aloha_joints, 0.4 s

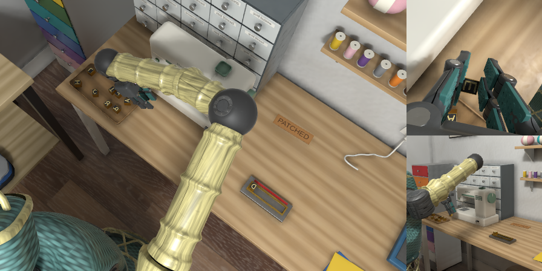R joints 112 4 63 98 102 89 165, 663 104 96, 10 -44 -89, -98 -19 -1, 23. Torso joints 542. Camera 176 -281 1286, 36 11 -93, 44 -90 6
[1.949, 0.065, 1.098, 1.708, 1.780, 1.552, 2.882, 0.21, 0.542]

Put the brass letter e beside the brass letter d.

[1.995, 0.280, 1.038, 1.917, 1.759, 1.533, 2.959, 0.13, 0.542]
